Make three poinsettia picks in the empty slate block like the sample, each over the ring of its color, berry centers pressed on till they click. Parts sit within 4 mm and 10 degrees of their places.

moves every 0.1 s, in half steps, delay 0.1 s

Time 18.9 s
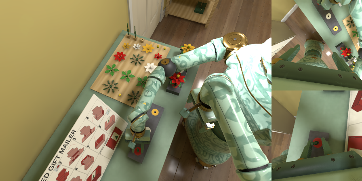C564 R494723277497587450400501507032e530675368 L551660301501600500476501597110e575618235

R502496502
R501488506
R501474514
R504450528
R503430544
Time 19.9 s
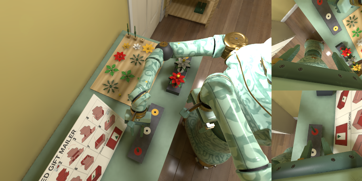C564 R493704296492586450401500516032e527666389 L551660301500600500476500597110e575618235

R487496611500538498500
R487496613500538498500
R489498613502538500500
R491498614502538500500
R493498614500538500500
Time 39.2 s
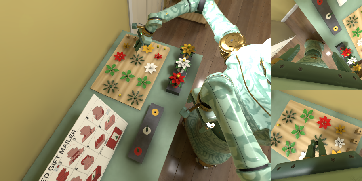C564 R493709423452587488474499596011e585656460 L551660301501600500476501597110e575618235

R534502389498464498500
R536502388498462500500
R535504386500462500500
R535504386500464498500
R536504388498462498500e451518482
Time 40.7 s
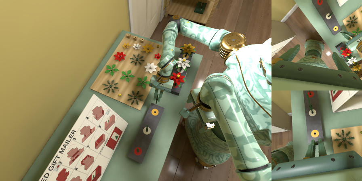C564 R521712340483587454406499533011e548671436 L551660301501600500476501597110e575618235

hold
hold
hold
hold
R497500486
R494500473
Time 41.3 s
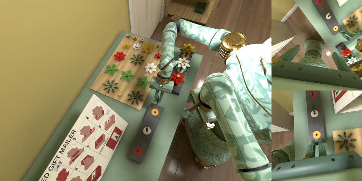C564 R521712339484587454405500532011e546671434 L551660301500600500476501597110e575618235

R489500459
R489502457
R491508469
R497512486
R499516496
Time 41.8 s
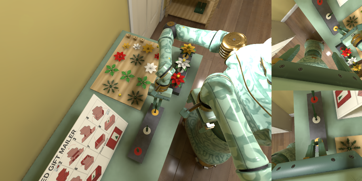C564 R518714330485587454405500532011e540673426 L551660301500600500476501597110e575618235

R502518500
R502524500
R502530500
R500526500
R500518502
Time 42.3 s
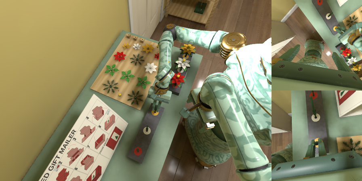C564 R518720329484587454405500532011e541676425 L551660301500600500476501597110e575618235

R502508502
hold
R502500500
hold
R500500500500500500521
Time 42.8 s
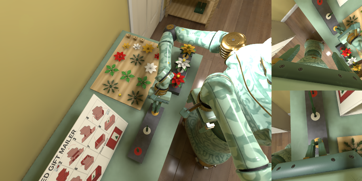C564 R518722329484587453405500532011e541677426 L551660301500600500476501597110e575618235

hold
hold
R502498500
R502496502
R503486505
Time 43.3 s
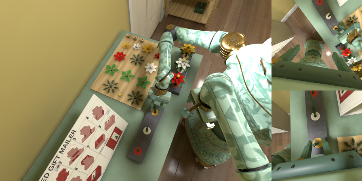C564 R518722329484587453405500532032e541677426 L551660301501600500476501597110e575618235

R505474513
R510450527
R508430539500500500497
R493428553500502500500
R469438564500504500500
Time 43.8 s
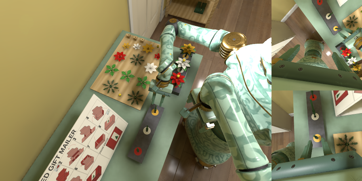C564 R519710336484587453405500532029e543672431 L551660301500600500476500597110e575618235

R440464566500508500497
R419490560500512500500
R410508558500514500497
R410516556500514500500
R410522556500514500500
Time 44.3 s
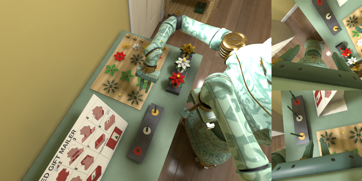C564 R500705353480587455409500541023e549667438 L551660301500600500476500597110e575618235

R410526556500514502500
R411530554500512502500
R413534553500512502500
R413538553500512502500
R417540550500512502500
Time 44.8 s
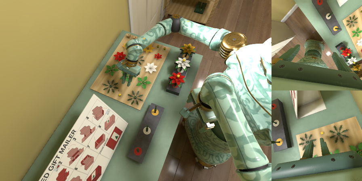C564 R476713367475587457414500551023e547669435 L551660301500600500476501597110e575618235

R420540548500512502500
R431538541500512502500
R449528531
R469516519502506502500
R485506507
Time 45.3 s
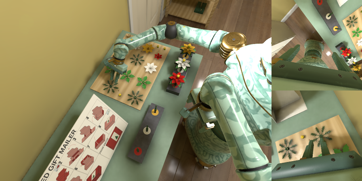C564 R457722378471586459419500558023e541673427 L551660301500600500476501597110e575618235

hold
R500500500500500500500
hold
hold
R495508495
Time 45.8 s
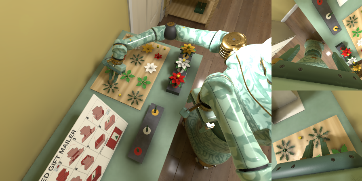C564 R456723379470587460420500559023e540673425 L551660301500600500476501597110e575618235

R487520488
R480530484
R477534480
R483530485
R490524492
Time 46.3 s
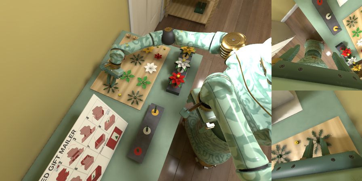C564 R451730375471587460419500559023e537676419 L551660301500600500476501597110e575618235

R498520498
R500516500
R500508502
hold
hold
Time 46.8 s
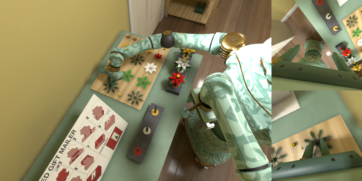C564 R451734374470587460420500559023e536678416 L551660301500600500476501597110e575618235

hold
R502498500500500500496
hold
R500498500500500500496
hold
R502498500500500500496
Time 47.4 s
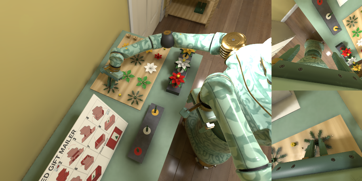C564 R451734374470587460420500559015e536678416 L551660301500600500476501597110e575618235

R502498500
R500494500
R500482500500500500496
R504466497
R507452494
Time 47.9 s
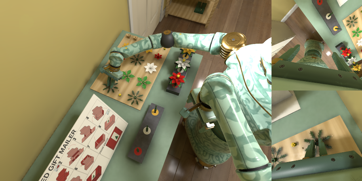C564 R450733374470587460420500559014e536677416 L551660301501600500476501597110e575618235

R523442481
R542438458
R557440443500502500500
R564444433500504500500
R565450429
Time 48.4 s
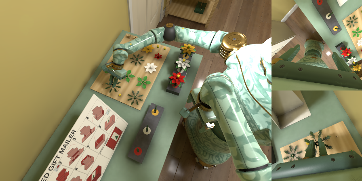C564 R459718366469587460420499560014e538672423 L551660301501600500476501597110e575618235

R564454427498502498500
R565456423498502498500
R565458419500502500500
R562462415500502500500e482478475
R557468412500504500500
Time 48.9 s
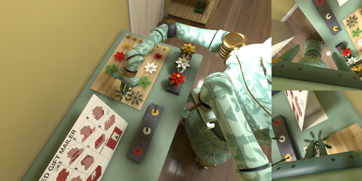C564 R476706347468586461422500562014e538668424 L551660301501600500476501597110e575618235

R555474411
R554478409500502498500
R552480407500502500500
R549486404500504500500
R545490403
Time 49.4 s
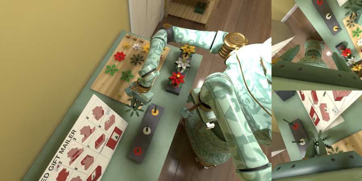C564 R491699322468587462424500565014e532663410 L551660301501600499476501597110e575618235

R542496401500502500500
R539498404498502500500
R534502409498502500500
R525504427500502500500
R518502451500502502500
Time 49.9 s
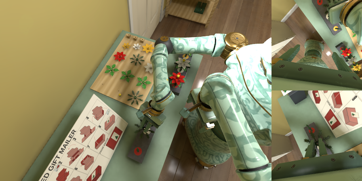C564 R502699296467587463425500567014e527662388 L551660301501600500476501597110e575618235

R511500473
R504498491498500500500
hold
hold
hold
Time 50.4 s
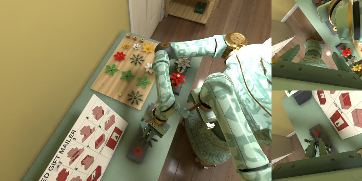C564 R504699289466586463426500567014e527661381 L551660301500600500476501597110e575618235

R492500491
R479502480
R466502464
R458502456
R463502459
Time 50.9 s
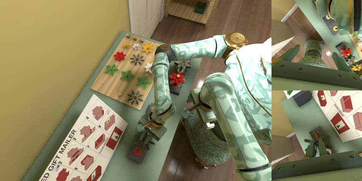C564 R500700285466587463426500567014e527662376 L551660301500600500476501597110e575618235

R471504469
R482508483
R492512493
R498514498
R500518500
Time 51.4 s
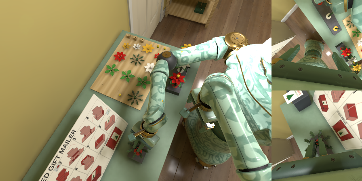C564 R493702278466586463426500567014e529663368 L551660301500600500476501597110e575618235

R502526502
R502536502
R500544500
R500544500
R502532500
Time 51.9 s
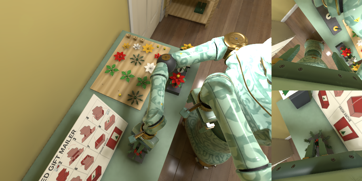C564 R493710278466586463426500567014e529668368 L551660301500600500476501597110e575618235

R500520502
hold
hold
R502498500
hold
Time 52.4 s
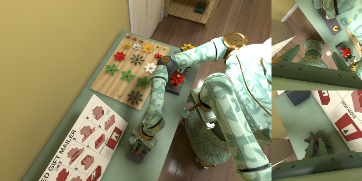C564 R493716278466586463426500567014e529671368 L551660301500600500476501597110e575618235

R502498500500500500511
hold
hold
hold
R502498502
R505488505
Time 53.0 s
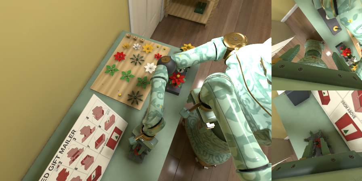C564 R493716278466586463426500567025e529671368 L551660301500600500476501597110e575618235

R510474510
R519452521
R524438534
R512442557502502500500
R496456578
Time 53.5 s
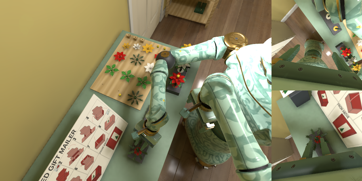C564 R496707282466586462426500567025e528666373 L551660301501600500476500597110e575618235

R481478592504502497500
R470494600503502495500
R466504601503502495500
R466506601504502497500
R466506599504502497500
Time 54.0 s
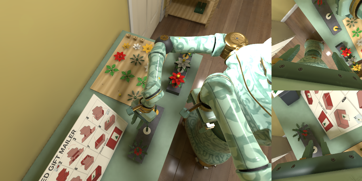C564 R491701306467588465428500569025e528662394 L551660301500600500476500597110e575618235

R466508599
R466510599502502498500
R466512599504504497500
R466514599504504497500
R466514599504502497500
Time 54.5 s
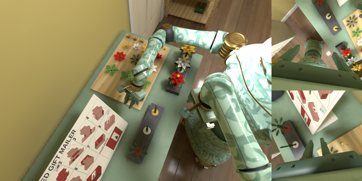C564 R481704333468589468429500570025e533663414 L551660301500600500476500597110e575618235

R466514599504502497500
R467516597
R467518597502504498500
R467520597502504498500
R467520597504502497500
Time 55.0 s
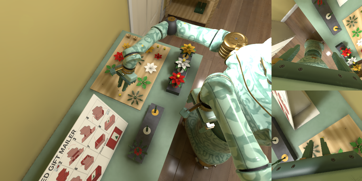C564 R471709360470591470431500572025e539665426 L551660301500600500476500597110e575618235

R467522597504502497500
R467524597
R469524594502504500500
R467524597504504499500
R469526594504502497500
